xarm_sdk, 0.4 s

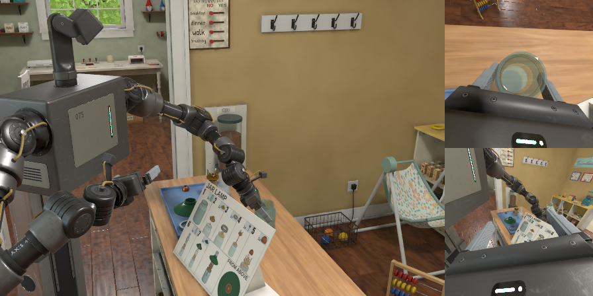R 314 -86 1241, -11 99 -7, 94 13 31, 110. L 539 457 890, 56 22 -80, 38 -92 2, 82. Camera 909 -1031 1712, -33 88 -34, 94 34 -1
right.set_servo_cartesian([314.4, -86.2, 1241.0, 102.8, -71.4, 174.4])
right.set_gripper_position(850)
left.set_servo_cartesian([539.2, 456.8, 890.3, 178.9, -36.9, 23.1])
left.set_gripper_position(632)

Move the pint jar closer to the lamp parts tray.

right.set_servo_cartesian([314.5, -86.8, 1240.9, 102.7, -71.4, 174.4])
left.set_servo_cartesian([538.9, 457.8, 879.2, 178.9, -37.0, 23.1])
left.set_gripper_position(554)
